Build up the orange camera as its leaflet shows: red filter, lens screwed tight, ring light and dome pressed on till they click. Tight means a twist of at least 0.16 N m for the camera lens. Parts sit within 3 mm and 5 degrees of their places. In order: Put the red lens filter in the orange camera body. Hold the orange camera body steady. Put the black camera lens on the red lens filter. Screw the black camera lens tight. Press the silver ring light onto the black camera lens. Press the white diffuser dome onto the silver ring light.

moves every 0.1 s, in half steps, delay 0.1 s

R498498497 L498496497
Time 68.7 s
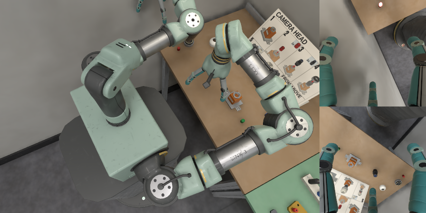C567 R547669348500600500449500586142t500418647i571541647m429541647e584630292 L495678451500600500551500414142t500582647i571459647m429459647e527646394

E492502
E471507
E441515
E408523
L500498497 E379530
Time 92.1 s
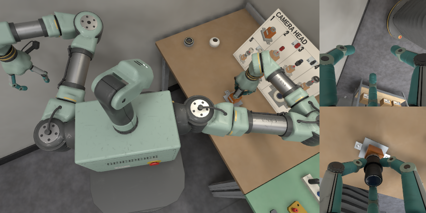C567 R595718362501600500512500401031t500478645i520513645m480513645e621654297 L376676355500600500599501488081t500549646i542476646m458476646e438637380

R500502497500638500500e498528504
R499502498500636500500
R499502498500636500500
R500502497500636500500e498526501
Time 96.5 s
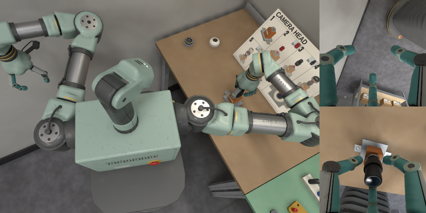C567 R595718362500600500537500407047t500468646i528516647m473515646e621654296 L376677355500600500599501488081t500549646i542476646m458476646e438637380

R498496497500366500500
R499498498500364500500
R499498498500364500500e501482507
R499496498500364500500
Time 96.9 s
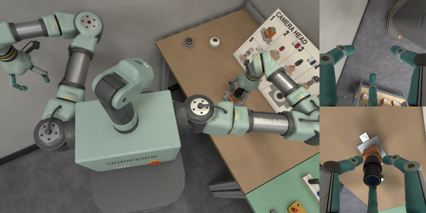C567 R595718362500600500594500465047t500468646i528516647m473515646e621650297 L376677355500600500599501488081t500549646i542476646m458476646e438637380

R499496498500364500500
R499496498502364499500e499482508
R498498497500364500500
R498496497500372500500
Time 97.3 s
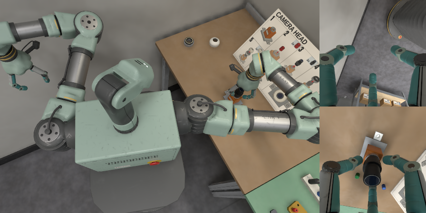C567 R595718362500600500589500546047t500468646i528516647m473515646e620646297 L376677355499600500599501488081t500549646i542476646m458476646e438637380

R498498497500410500500e499490508
hold
hold
hold
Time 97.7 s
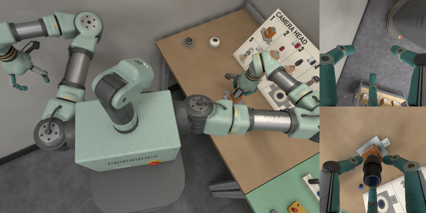C567 R595718362500600500564500577047t500468646i528516647m473515646e620645298 L376677355500600500599500488081t500549646i542476646m458476646e438637380

hold
R499496498500504500500t500504500i496498500m503499500
R499496498500508500500t500505500i496497500m503498500
R499496498500514500500i496497500m503498500
R499498498500520500500t500505500i495497500m503498500
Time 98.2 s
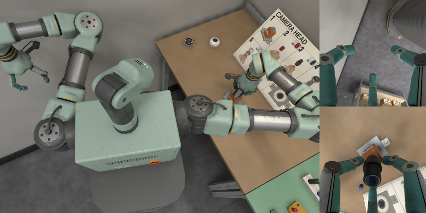C567 R595718362500600500566500575040t500472646i524514647m476514646e620645298 L376677355500600500599501488081t500549646i542476646m458476646e438637380

R500498497500528500500t500505500i495498500m503498500
R499498498502542499500t500499500i495498500m503498501
R499496498502574499500t500502499i498499499m501500500e502514499
R498498497500606500500t500515494i483490491m515491492
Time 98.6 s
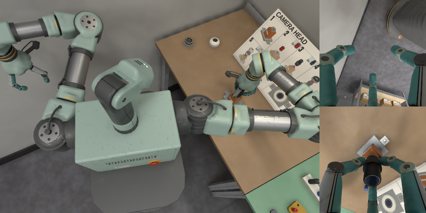C567 R595718362500600500580500560035t500473647i521512647m478513647e620646298 L376677355500600500599500488081t500549646i542476646m458476646e438637380

R498498497500628500500t500527487i470483480m528483481
R499496498500634500500t500525488i471484481m528482482e503522500
R499496498500636500500t500525487i470483480m528481481
R499496498500636500500t500528485i467481476m531479477
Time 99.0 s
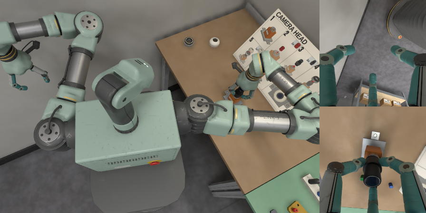C567 R595718362500600500599500488031t500476646i520511646m480513646e621650297 L377677355500600500599501488081t500549646i542476646m458476646e438637380

R498496497502636499500t500531482i464480472m534477473e501520502
R498494497500636500500t500532481i463479470m536476471
R498494497500636500500e499526498
R499494498500636500500
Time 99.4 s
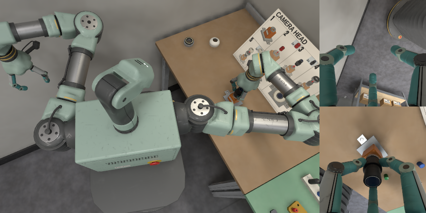C567 R595718362500600500558500418031t500477646i519512646m480513646e621653297 L377677355500600500599500488081t500549646i542476646m458476646e438637380

R499494498500636500500e500524500
R499494498500636500500
R499494498500636500500e498528504
R497494500500636500500
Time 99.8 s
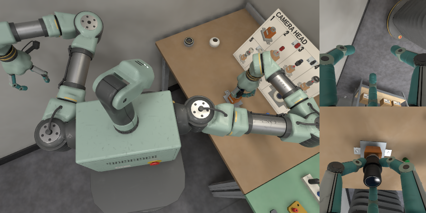C567 R595718362500600500478500402031t500477646i519512646m480513646e620657296 L377677355500600500599500488081t500549646i542476646m458476646e438637380

R497494500500636500500
R497494500502636499500e498526504
R497494500502636499500
R497494500500636500500t500531482m535475471e498530504
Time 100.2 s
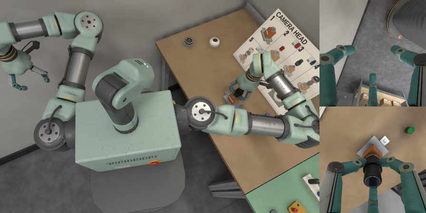C567 R595718362500600500413500451031t500477646i519512646m480513645e620662296 L377677355500600500599501488081t500549646i542476646m458476646e438637380

R500494500500636500500
R500494500500636500500e496532508
R500494500500636500500
R500494500502636499500e493538508
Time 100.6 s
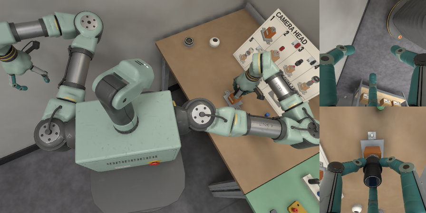C567 R595718362500600500405500532031t500477646i519512646m480513645e619667296 L376677355500600500599500488081t500549646i542476646m458476646e438637380

R500494500502636499500
R500494500502636499500
R500494500500636500500e495534507
R502494499500634500500
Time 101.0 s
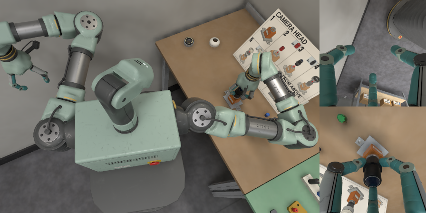C567 R595718362500600500460500592031t500477646i519512646m480513645e618673297 L376677355500600500599501488081t500549646i542476646m458476646e438637380

R502494499500626500500
R502494499502614499500e486550514
R502494499502592499500
R500494497502556499500i463478471m534474471
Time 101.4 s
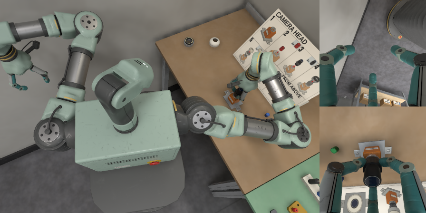C567 R595718362500600500534500594031t500476646i520511646m480513645e616682299 L376677355500600500599500488081t500549646i542476646m458476646e438637380

R500494497
hold
hold
R500494497500492500500t500526487i469482479m530480479
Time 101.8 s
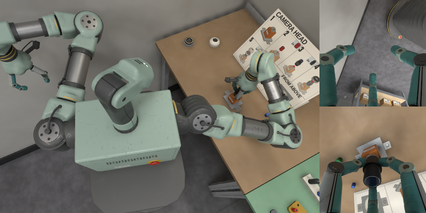C567 R595718362500600500549500587031t500476646i519511646m479512645e615684300 L377677355500600500599501488081t500549646i542476646m458476646e438637380

R500494497500482500500t500510496i487492494m512491494
R500494497500466500500t500499500i501500500m499500500e509478498
R500494497500448500500t500498500i502501500m499501500
R500496497500416500500t500498500i502501500m498501500
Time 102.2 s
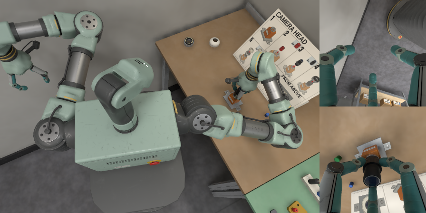C567 R595718362500600500538500592035t500474646i521512646m478513646e616682299 L376677355500600500599500488081t500549646i542476646m458476646e438637380

R500496497500388500500t500497500i503501500m497502500
R500498497502370499500t500496500i505502500m496502500e514442492
R498496497502366499500i506502500
R498498497500366500500i504502500
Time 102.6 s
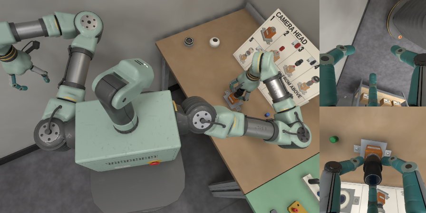C567 R596718362500600500472500596043t500470646i525515647m475515646e618673297 L377677355500600500599501488081t500549646i542476646m458476646e438637380

R496496498500366500500i501501500
R499496498500364500500e507464502
R499496498502364499500
R499496498502364499500e504474499
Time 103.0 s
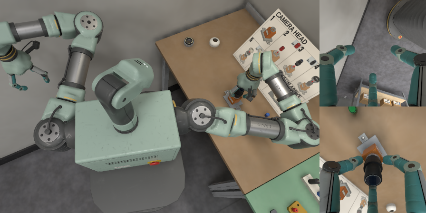C567 R595718362500600500410500544046t500469646i528516647m474515646e620666296 L376677355500600500599500488081t500549646i542476646m458476646e438637380

R498498497500364500500
R498496497500364500500e502474506
R499498498499364498500
R499496498502366499500
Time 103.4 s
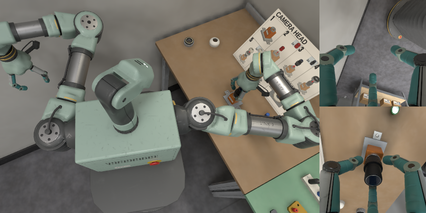C567 R595718362500600500407500463046t500469646i527516647m474515646e620661296 L376677355500600500599501488081t500549646i542476646m458476646e438637380

R499498498502366499500e502474503
R498496497500364500500
R498496497500364500500e501482507
R498496497500364500500
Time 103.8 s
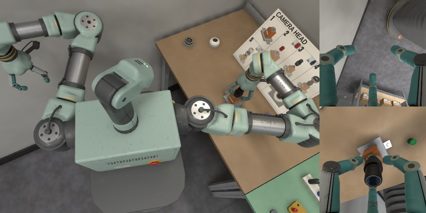C567 R595718362500600500465500406046t500469646i527516647m474515646e620656297 L377677355500600500599500488081t500549646i542476646m458476646e438637380

R500496497500364500500
R500498497500364500500e501480504
R499498498500364500500
R499498498500366500500
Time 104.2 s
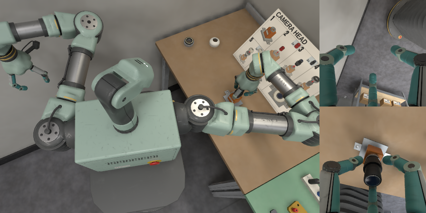C567 R595718362500600500547500411046t500469646i527516647m474515646e621652297 L376677355500600500599501488081t500549646i542476646m458476646e438637380

R499496498500364500500e501482504
R498496497500364500500
R498496497500364500500
R499496498500364500500e501482504
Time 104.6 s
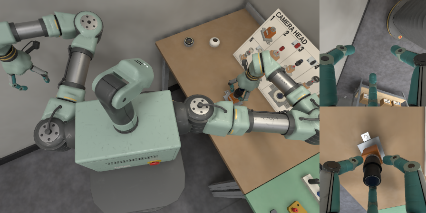C567 R595718362500600500597500475046t500469646i527516647m474515646e621648297 L377677355500600500599500488081t500549646i542476646m458476646e438637380

R499496498500364500500
R499498498500364500500
R498498497500372500500e499484508
R498498497500412500500
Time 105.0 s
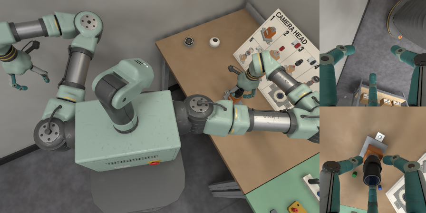C567 R595718362500600500583500555046t500469646i527516647m474515646e620645298 L376677355499600500599501488081t500549646i542476646m458476646e438637380

R498496497500456500500
hold
hold
hold
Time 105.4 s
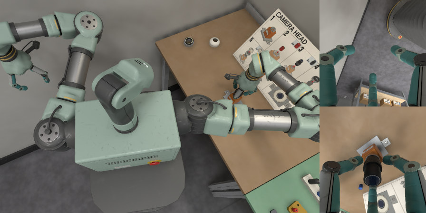C567 R595718362500600500564500577046t500469646i527516647m474515646e620644298 L377677355500600500599501488081t500549646i542476646m458476646e438637380

R499498498501504502500t500504500i496498500m503499500
R499498498501508502500i496497500
R499498498500514500500t500504500i496497500m503498501
R500498497500520500500t500504500i496497500m503498501
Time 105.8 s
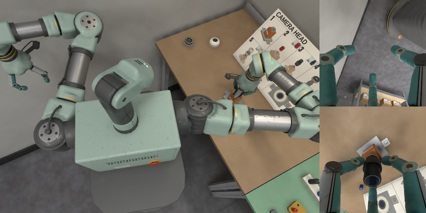C567 R595718362500600500567500574039t500473646i524514647m476514646e620644298 L376677355500600500599501488081t500549646i542476646m458476646e438637380

R499496498500528500500t500504500i496498500m504498500
R499496498500542500500t500499500i496498500m505497500
R499496498502574499500t500501500i499500500m501499500e502514499
R499498498500606500500t500514495i484491492m515490492
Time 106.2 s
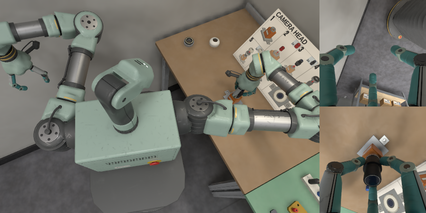C567 R595718362500600500584500555035t500473647i522512647m479513647e620645298 L376677355500600500599500488081t500549646i542476646m458476646e438637380

R498498497500628500500t500527487i470483480m529482480
R499496498500634500500t500527486i468482479m531480478e501522504
R499496498500636500500t500527485i469482478m531480478
R499494498500636500500t500529483i466480475m533478474
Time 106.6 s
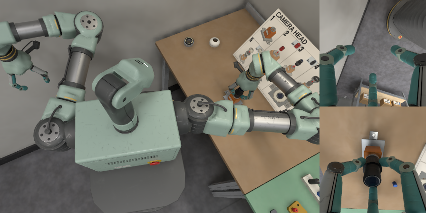C567 R595718362500600500599500488031t500476646i520511646m480513646e621647297 L377677355500600500599501488081t500549646i542476646m458476646e438637380

R499494498502636499500t500532481i463478471m536476470e501520502
R499494498502636499500
R499494498500636500500e500526500 Le503504500
R499494498500636500500i464478471m536475470
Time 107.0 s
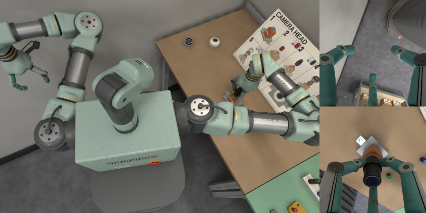C567 R595718362500600500549500413031t500476646i519512646m480513646e621652296 L377677355500600500599501488081t500549646i542476646m458476646e438637380

R499494498500636500500e500526500
R499494498500636500500
R499494498500636500500
R497494500500636500500e500524503
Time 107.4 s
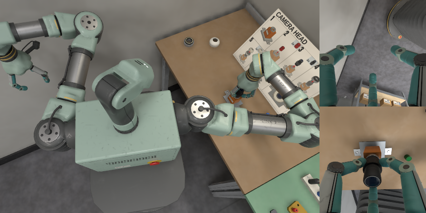C567 R595718362500600500468500405031t500476646i519512646m480513646e620656296 L376677355500600500599500488081t500549646i542476646m458476646e438637380

R497494500500636500500
R500494500500636500500e498530504
R500494500500636500500
R500494500500636500500
